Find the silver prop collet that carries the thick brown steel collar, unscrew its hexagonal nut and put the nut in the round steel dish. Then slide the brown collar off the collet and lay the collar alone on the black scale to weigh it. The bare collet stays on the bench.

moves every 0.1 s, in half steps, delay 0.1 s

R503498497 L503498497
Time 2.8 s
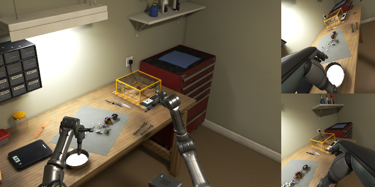C530 R526749636434569530536495593114t518487647i525624648m505625649r485625645l467623622e582793587 L427765553500600500505500400114t518513647i525376648m505376649r485375645l467377622e416748452

R503496497 L503496497
R503492497e500494500 L503492497e500492503
R503484497e499488501 L501484499e500486503
R501474499e499478501 L501474499e498476504
R501466499e499470501 L501466499e498466504
R501456499e499460501 L501456499e498458504
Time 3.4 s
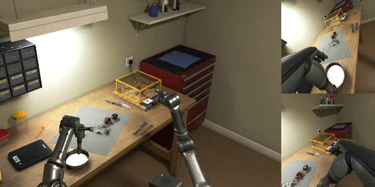C530 R526747636434569530536495593114t518487647i525624648m505625649r485625645l467623622e582791587 L427763553500600500505500400114t518513647i525376648m505376649r485375645l467377622e416746452

R503448497e499452501 L503448497e498450504
R503440497e500444500 L503440497e501442504
R503432497e499436499 L503432497e506436503
R503428497e500430497 L503426497e510432505
R503428497e500432497 L501428499e507434505
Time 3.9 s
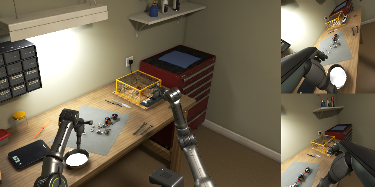C530 R526737636434569530536495593114t518487647i525624648m505625649r485625645l467623622e582782587 L427752553500600500505500400114t518513647i525376648m505376649r485375645l467377622e417737452

R503434497e499438499 L503432497e504436504
R503434497e499438499 L503434497e503438503
R501440499e499444501 L503440497e500440503
R503438497e499444501 L503440497e498440504
R503438497e499444501 L501440499e497440503
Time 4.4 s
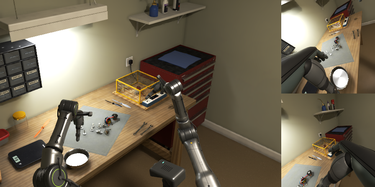C530 R526724636434569530536495593114t518487647i525624648m505625649r485625645l467623622e582769587 L427740553500600500505500400114t518513647i525376648m505376649r485375645l467377622e418725452

R503436497e499442501 L501436499e498438504
R503436497e499440501 L501434499e500436503
R503434497e497438500 L503434497e501436504
R503436497e497440500 L503436497e500438503
R503438497e499442501 L503438497e498440504
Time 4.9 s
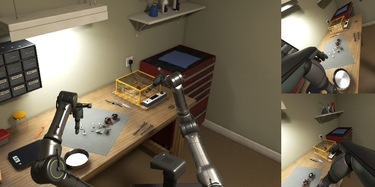C530 R526713636434569530536495593114t518487647i525624648m505625649r485625645l467623622e582758587 L427728553500600500505500400114t518513647i525376648m505376649r485375645l467377622e418713452

R503436497e499442501 L503436497e500438503
R503438497e499442501 L503438497e497438503
R503436497e497440500 L503436497e500436503
R503438497e499442501 L503436497e498438504
R501436499e497438500 L503434497e501436504
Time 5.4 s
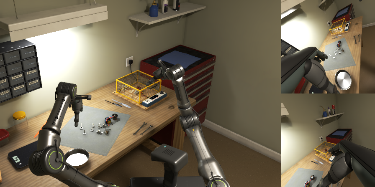C530 R526701636434569530536495593114t518487647i525624648m505625649r485625645l467623622e582746587 L427717553500600500505500400114t518513647i525376648m505376649r485375645l467377622e418701452

R501436499e497440500 L503436497e500438503
R503434497e499438499 L503434497e501438504
R503436497e499440499 L503438497e500440503
R503438497e499442501 L502438496e498440504
R503438497e499442501 L503438497e498440504
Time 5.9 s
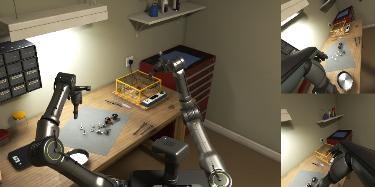C530 R526689636434569530536495593114t518487647i525624648m505625649r485625645l467623622e582734587 L427705553500600500505500400114t518513647i525376648m505376649r485375645l467377622e418690452

R503438497e499442501 L501436499e498438504
R503436497e497440500 L501436499e501436504
R503438497e499442501 L503438497e498440504
R503436497e497440500 L503436497e501438504
R503438497e499442501 L503438497e500438503
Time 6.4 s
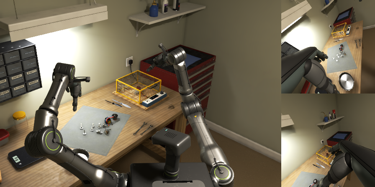C530 R526678637434569530536495593114t518487647i525624648m505625649r485625645l467623622e582723587 L427693553500600500505500400114t518513647i525376648m505376649r485375645l467377622e418678452

R503438497e499442501 L503438497e498440504
R503438497e499442501 L503438497e498440504
R503438497e499442501 L503438497e498440504
R502438496e497442500 L503436497e500438503
R502438496e499442501 L503438497e498438504
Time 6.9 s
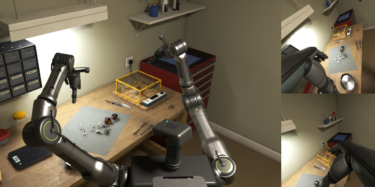C530 R526666637434569530536495593114t518487647i525624648m505625649r485625645l467623622e582711587 L427682553500600500505500400114t518513647i525376648m505376649r485375645l467377622e418667452

R504436496e499440501 L503436497e500438503
R504436496e500440500 L503436497e498438504
R503440497e499444501 L503440497e497440503
R503446497e498450504 L503446497e491444502
R503456497e498460504 L503456497e489452502
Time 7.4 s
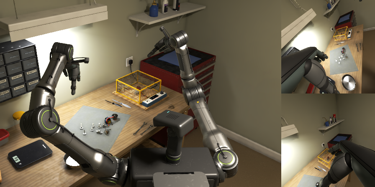C530 R526655636434569530536495593114t518487647i525624648m505625649r485625645l467623622e582700587 L427671553500600500505500400114t518513647i525376648m505376649r485375645l467377622e417655452

R503464497e498468504 L503464497e491462502
R503474497 L503474497e496474504
hold
L503490497
hold
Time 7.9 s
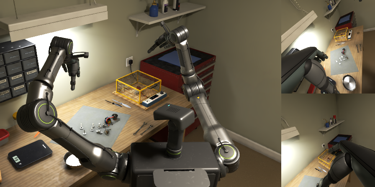C530 R526650636434569530536495593114t518487647i525624648m505625649r485625645l467623622e582694587 L427665553500600500505500400114t518513647i525376648m505376649r485375645l467377622e416648451

hold
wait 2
R503492497 L503492497
R503480497e500484500 L503480497e500482503
R503462497e499466501 L503462497e498464504
R504444496e499448501 L504444496e500446503
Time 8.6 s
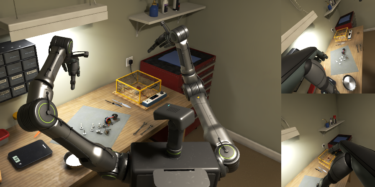C530 R526649636434569530536495593114t518487647i525624648m505625649r485625645l467623622e582693587 L427664553500600500505500400114t518513647i525376648m505376649r485375645l467377622e417648452

R504430496e499434499 L503430494e505434506
R504424496e499428496 L503424494e511430506
R503430497e499434499 L503430497e507434505
R503434497e499436499 L503432497e505436506
R503438497e497442500 L503438497e501438504
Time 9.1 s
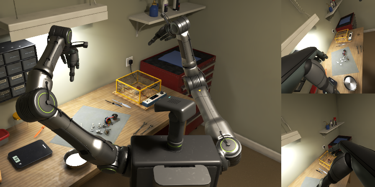C530 R526637636434569530536495593114t518487647i525624648m505625649r485625645l467623622e582681587 L427653553500600500505500400114t518513647i525376648m505376649r485375645l467377622e417636452

R503440497e497442500 L503438497e501440504
R503440497e499446501 L503442497e498442504
R504440496e499444501 L503440497e501440504
R504440496e499444501 L504440496e500440506
R504440496e499444501 L503440497e498440504
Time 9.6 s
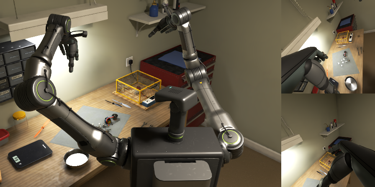C530 R526626637434569530536495593114t518487647i525624648m505625649r485625645l467623622e582670587 L427641553500600500505500400114t518513647i525376648m505376649r485375645l467377622e418625452

R503448497e498452504 L503448497e491444502
R503462497e498466504 L503462497e489458502
hold
hold
hold
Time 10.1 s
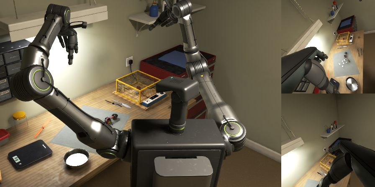C530 R526617636434569530536495593114t518487647i525624648m505625649r485625645l467623622e582661587 L427633553500600500505500400114t518513647i525376648m505376649r485375645l467377622e416616451

hold
hold
hold
hold
E499507
E495529
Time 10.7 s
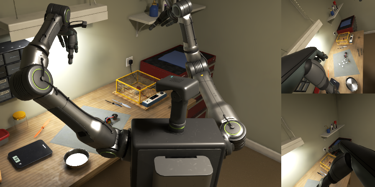C530 R526617636434569530536495593114t518487647i525624648m505625649r485625645l467623622e582661587 L427633553500600500505500400114t518513647i525376648m505376649r485375645l467377622e416616451

E490561
E485593
E482610
E482608
E486585
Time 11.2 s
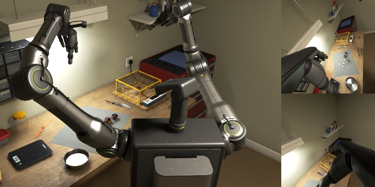C530 R526617637434569530536495593114t518487647i525624648m505625649r485625645l467623622e582661587 L427633553500600500505500400114t518513647i525376648m505376649r485375645l467377622e416616451

hold
hold
hold
hold
hold
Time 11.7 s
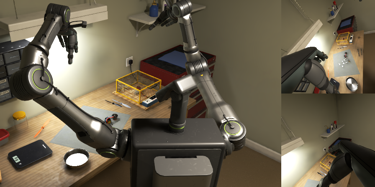C530 R526617637434569530536495593114t518487647i525624648m505625649r485625645l467623622e582661587 L427633553500600500505500400114t518513647i525376648m505376649r485375645l467377622e416616451

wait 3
Li498500500m500515500r500506501l500501500
Li496500500m500547488r500532498l501518507
Li494500500m502565460r502569472l506554502
Lm503550443r503566442l509572472
Li497500500m503522457r499536444l506552444
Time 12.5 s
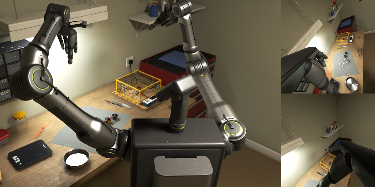C530 R526617637434569530536495593114t518487647i525624648m505625649r485625645l467623622e582661587 L427633553500600500505500400094t518513647i521376648m505427633r488416639l469403630e416616451

Lm501504481r501508469l502519454
Lm500501495l500500477
Lr501500497l501499495
Lm500500499r501500497l501500498
Ri498500500m500485499r500494501 Ll500499498
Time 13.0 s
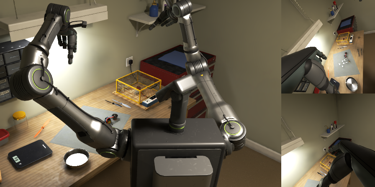C530 R526617637434569530536495593114t518487647i525624648m505625649r485625645l467623622e582661587 L427633553500600500505500400083t518513647i518376648m507448589r488453583l475455573e416616451

Ri496500500m500453488r500468498l502482507 Lr500500498
Ri494500500m502435460r502431472l506446502 Lr500500498
Rm503450444r503434442l508427472
Ri497500500m502478457r499464444l505448444 Lr500499499
Rm501496481r501493469
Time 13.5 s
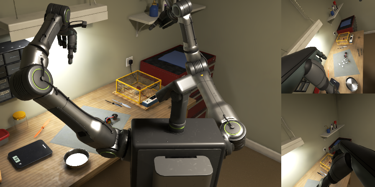C530 R526617637434569530536495593085t518487647i519623648m506556608r487555614l473564621e582661587 L427633553500600500505500400083t518513647i518376648m507448589r489453579l475454571e416616451

Rm500499495r501500492l500501477
Rm500500498r501500497l501501496
Rr500500497l501500498 L492508500t500497501i500507502
Rr500500497l501500498 L460532512497496500500t500494501i500511501
Rr500500497 L428558523494494500500t500491501i500512501
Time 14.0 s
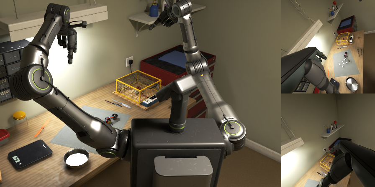C530 R526617637434569530536495593083t518487647i518624648m507552589r488548582l475545573e582661587 L427633553500600500505500400081t518512647i518378648m507448589r489452579l475454571e416616451

Rl500501499 L404580534493492502500t500490500i500510499
L396594540492492503500t500490500i500509500
L397600545493490505500t500490500i500510500
L405604546493490505500t500490500i500510500
L413606548496490504500t500489500i500510500
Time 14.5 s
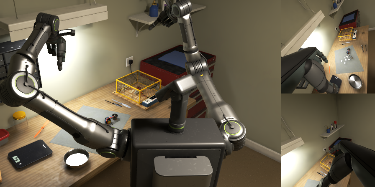C530 R525617637434569530536495593083t518487647i518624648m507552588r488548579l475546571e582661587 L410647560500600496509496401056t518497648i518397649m507448589r489452579l475454571e400628460

L420610549496490504500t500489500i500505500
L425614553496490504500t500499500i500503500
L430614553496490504500t500488499i501515498m500500498r500500498l500500498
L444602547t500499500i500502500m499500500r499500500l500500499
L457590539499492504500t500497500m500500501e448600558
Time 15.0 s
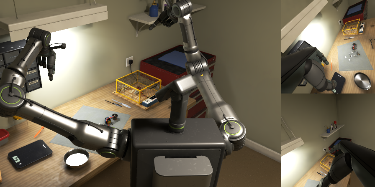C530 R526617637434569530536495593083t518487647i518624648m507552588r488548579l475546571e582661587 L394668570499600492516493402037t518484648i518410649m507448588r489452578l474454571e384647471

L465580536i499493501m500500501r500500501e455598556
L467590540499492504500l501500501e462600554
L467606548500490503500e463606558
L469622555500488503500e465620565
L472630561502488504500
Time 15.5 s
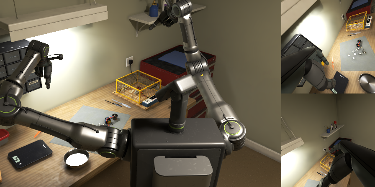C530 R526617636434569530536495593083t518487647i518624648m507552588r488548579l475546571e582661587 L386685579498600491521492403035t518481648i518407649m507448589r488452579l475454571e375664482

L480632563503488503500
L489632566503488503500
L500632565504486501500
L507632566506486503500
L517630567506484503500
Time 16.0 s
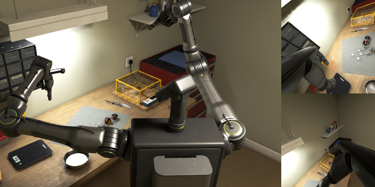C530 R525617637434569530536495593083t518487647i518624648m507552588r488548579l475546571e582661587 L381711592498600492529493405035t518481648i518407649m507448589r488452579l475454571e371689494

L526630567507484501500
L537628566507482501500
L546626566508482500500
L556624564508480500500
L564620561508480497500
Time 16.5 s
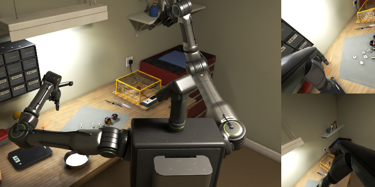C530 R526617637434569530536495593083t518487647i518624648m507552588r488548579l475546571e582661587 L385736605499600496539497408035t518481648i518407649m507448589r488452579l475454571e375718508

L574616559508480497500
L581612554508478497500
L592608551511476497500
L599604546510476495500
L608598541511474494500
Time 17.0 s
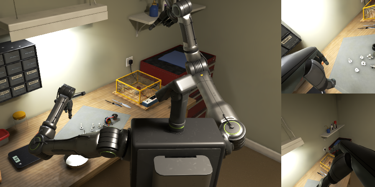C530 R526617637434569530536495593083t518487647i518624648m507552588r488548579l475546571e582661587 L399759617502600501552500414035t518481648i518407649m507448589r488452579l475454571e389746521

L615592537511472494500
L620584531511470491500
L627578526511470491500
L633568518509468490500
L638562512509468490500
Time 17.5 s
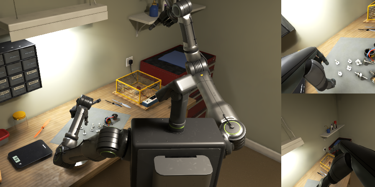C530 R526617637434569530536495593083t518487647i518624648m507552588r488548579l475546571e582660587 L420776624506599509566503425035t518481648i518407649m507448589r488452579l475454571e414771530

L642554504508466488500
L642546499508466488500
L609530496505474491500
L568516494
hold
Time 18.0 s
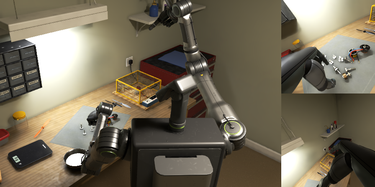C530 R526617637434569530536495593083t518487647i518624648m507552588r488548579l475546571e582660587 L445787626511598516581501441035t518481648i518407649m507448589r488452579l475454571e447787534

hold
hold
hold
hold
L503496500
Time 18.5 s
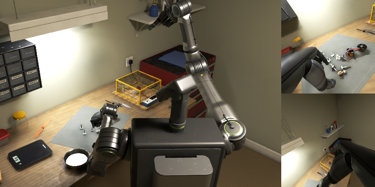C530 R525617636434569530536495593083t518487647i518624648m507552588r488548579l475546571e581660587 L449788626511598517583500444035t518481648i518407649m507448589r488452579l475454571e452788534

L503502506494500503500t500499500i500501500
L502514521484498512500
L506526532471498520500
L510530539462498527500
L517528537458500529500
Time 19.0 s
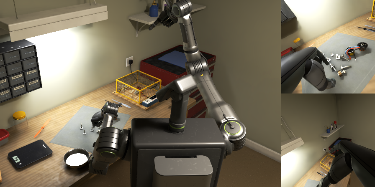C530 R526617636434569530536495593083t518487647i518624648m507552588r488548579l475546571e581660587 L449790628507599511583500444034t518480648i518408649m507448588r488452579l475454571e455787538

L526522531456502530500
L531516525456504530500
L535508518456506530500
L533502514462506527500
hold
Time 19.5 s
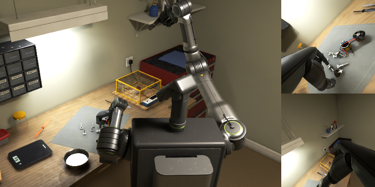C530 R526617637434569530536495593083t518487647i518624648m507552588r488548579l475546571e581660587 L452795633488598483582500443034t518480648i518408649m507448588r488452579l475454571e468780550

L514498502
L506498500496502504500
hold
hold
hold
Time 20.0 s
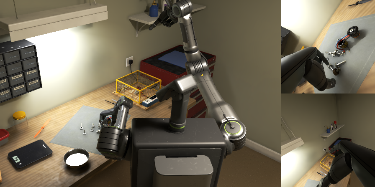C530 R526617637434569530536495593083t518487647i518624648m507552588r488548579l475546571e581660587 L454795634480594472581500441034t518480648i518408649m507448588r488452579l475454571e474776554

hold
hold
L501496496
hold
L501496496
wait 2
L503502500490500508500t500497500i500504500
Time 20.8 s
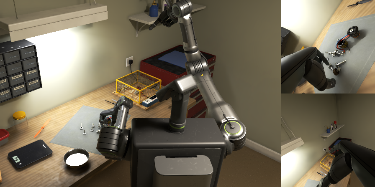C530 R526617637434569530536495593083t518487647i518624648m507552588r488548579l475546571e581660587 L454795633480594472581500441034t518480648i518408649m507448588r488452579l475454571e474777554

L504508504482500514500t500493500i500505500
L506512505474500520500t500495500i500506500
L506516505470500521500t500496500i500506500
L504522504477500517500t500496500i500506500
L501526501
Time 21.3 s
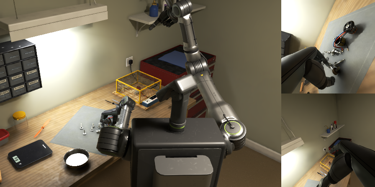C530 R526617637434569530536495593083t518487647i518624648m507552588r488548579l475546571e581660587 L454797634473588462581500441025t518475648i518414649m507448588r488452579l475454571e477773557

L501530499t500496499i500505499r500500499l500500499
L500532497t500487497i501514497m500500497r500500497l500500497
L501528496t500499500i499500500m500499500r499500500l500499500
L503524497i499495501m500500501r500500501l500500501
Li499493501
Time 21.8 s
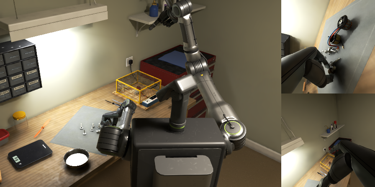C530 R526617636434569530536495593083t518487647i518624648m507552588r488548579l475546571e581660587 L454803634469585457581500442013t518466647i518423649m507448587r488452578l475453570e479773558

hold
hold
L500498497
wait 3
Lt500498500i500501500
Lt500495500i500504500
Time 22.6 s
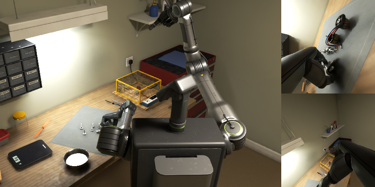C530 R526617637434569530536495593083t518487647i518624648m507552588r488548579l475546571e581660587 L454804634469585457581500441018t518470648i518419649m507448588r488452579l474454571e479773558

hold
Lt499496500i500504500
Lt499496500i500504500
Lt500496500i500505500
Lt500498499i500503499
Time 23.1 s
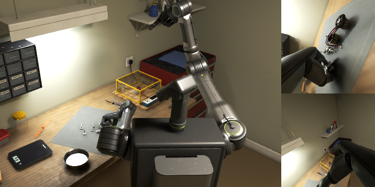C530 R526617637434569530536495593083t518487647i518624648m507552588r488548579l475546571e581660587 L454804634469585457581500441011t518464648i518423649m507448588r488452579l474454571e479773558

Lt501493498i501507498m500500497r500500497l500500498
Lt502488496i502512496m500500496r500500496l501500497
Lt502487496l501499497
Lt501487496i502512496m500500496r500500497l501499497
Lm500500496r500500497l501499497
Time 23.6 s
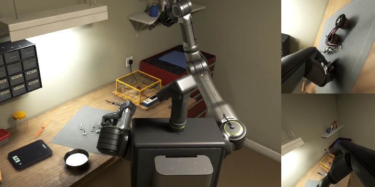C530 R526617637434569530536495593083t518487647i518624648m507552588r488548579l475546571e581660587 L454804634469585457581500441009t519463647i518425649m508448585r488452575l475453568e479773558

Lm500500496r500500497l500499497
Lm500500496r500499497l500500497
Lm500500496r500499497l500500497
hold
Lm500499497r499499497l500499498
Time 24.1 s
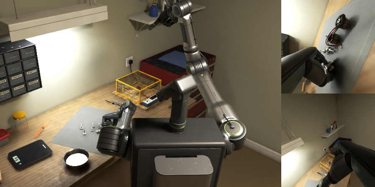C530 R526617637434569530536495593083t518487647i518624648m507552588r488548579l475546571e581660587 L454804634469585457581500441009t518463647i519425649m508448578r489451570l475452563e479773558

L503492497
L510470501503500497500
L519446503508502494500t501488497m500499499r500498499l500499499
L526436507516504485500
L531440507524506476500
